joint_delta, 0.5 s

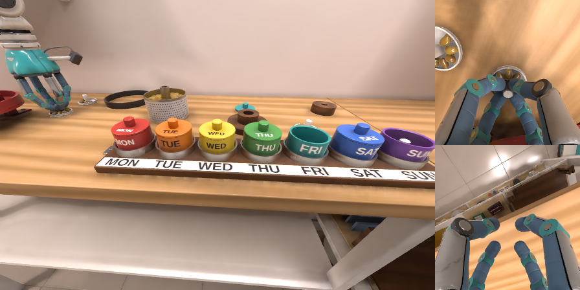R joints 44 119 -64 87 119 -74 -58, 283 -682 132, 0 1 -100, 79 62 1, 29, tips 0 -22 123, 21 0 123, 0 21 123, -21 0 123. L joints 53 103 -74 96 -77 65 -85, 356 594 27, 0 0 -100, 3 -100 0, 10, tips 0 12 124, 13 0 123, 0 -12 124, -13 0 124. Torso joints 422. Base. Head 24 34. Camera 157 36 172, 76 33 -56, 40 -92 0

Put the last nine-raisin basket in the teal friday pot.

R500500500500500500500501t500500499i500500500m500500500r500500499 L506509507510502512504490t500489495i487500494m500515492r515500492 B500500500 E500500
